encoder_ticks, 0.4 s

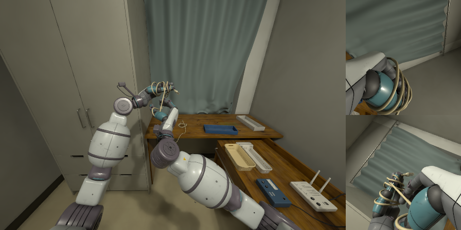R joints 63 19 -54 120 -44 -68 152, 720 74 598, 73 62 29, 58 -79 22, 32, tips 21 31 154, 30 84 154, 6 84 154. L joints 63 14 -11 101 77 -48 70, 783 11 676, -7 -96 26, -100 7 -2, 0, tips 14 -48 154, 30 -58 153, 7 -61 154. Torso joints 519. Base. Head 0 23. Camera 179 0 769, 92 0 -39, 0 -100 0
2770,2262,1436,3413,1547,1278,3777,32,21,31,154,30,84,154,6,84,154,2763,2205,1923,3194,2929,1503,2842,0,14,-48,154,30,-58,153,7,-61,154,519,0,0,2048,2047,2308

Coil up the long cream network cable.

2736,2225,1415,3364,1351,1258,3860,39,14,24,153,30,83,154,6,83,155,2786,2210,1918,3178,2937,1483,2853,0,24,-82,140,28,-41,145,7,-53,149,520,0,0,2048,2048,2308
